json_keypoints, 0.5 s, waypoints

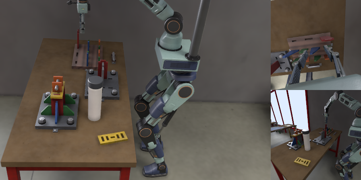R 572 -285 942, -1 0 -100, 14 -99 0, 71. Base. Camera 456 1716 1839, -12 -82 -56, -99 8 10
{"arm": {"points": [572.5, -284.5, 1062.5, 565.7, -240.0, 942.4, 578.0, -329.7, 942.6]}, "base": [0.0, 0.0, 0.000]}

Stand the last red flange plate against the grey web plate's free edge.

{"arm": {"points": [597.5, -344.1, 1054.9, 596.7, -299.9, 934.5, 598.3, -390.4, 935.3]}, "base": [0.1, 0.2, 0.000]}
